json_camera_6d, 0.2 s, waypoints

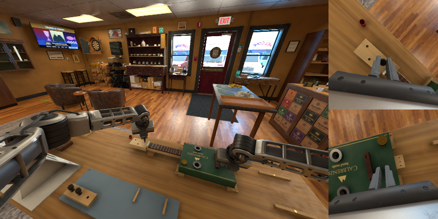R 283 254 509, 13 64 75, 95 13 -28, 12. L -118 158 642, -7 69 72, 98 -10 19, 16. Base. Camera 515, 0 -90 -44
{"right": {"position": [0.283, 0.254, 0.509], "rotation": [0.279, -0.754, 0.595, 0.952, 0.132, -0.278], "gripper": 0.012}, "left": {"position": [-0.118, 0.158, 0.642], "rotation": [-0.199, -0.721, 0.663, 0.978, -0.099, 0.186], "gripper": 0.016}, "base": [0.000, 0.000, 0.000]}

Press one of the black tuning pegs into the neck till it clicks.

{"right": {"position": [0.284, 0.258, 0.511], "rotation": [0.279, -0.751, 0.598, 0.952, 0.132, -0.278], "gripper": 0.012}, "left": {"position": [-0.117, 0.165, 0.646], "rotation": [-0.198, -0.721, 0.664, 0.978, -0.098, 0.185], "gripper": 0.000}, "base": [0.000, 0.000, 0.000]}
